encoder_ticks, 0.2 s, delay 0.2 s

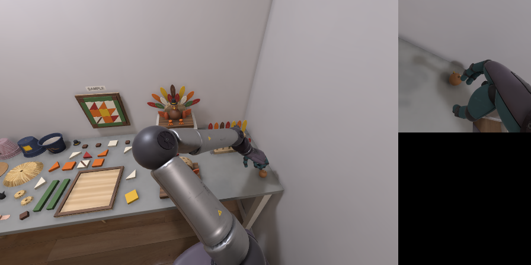R joints -33 47 -77 115 8 41 73, 360 -279 90, -1 -7 -100, -39 -92 7, 52, tips 15 13 124, 24 80 125, 6 80 125, -10 40 66, -21 39 60. Torso joints 546. Base. Head -20 40. Camera 22 125 681, 72 -26 -64, -34 -94 0
1676,2580,1170,3355,2139,2514,2884,52,15,13,124,24,80,125,6,80,125,-10,40,66,-21,39,60,546,0,0,2048,1825,2502

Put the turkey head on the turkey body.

1867,2634,1214,3223,2204,2668,2946,52,15,13,124,24,81,125,6,80,125,-10,40,65,-21,39,60,546,0,0,2048,1827,2503
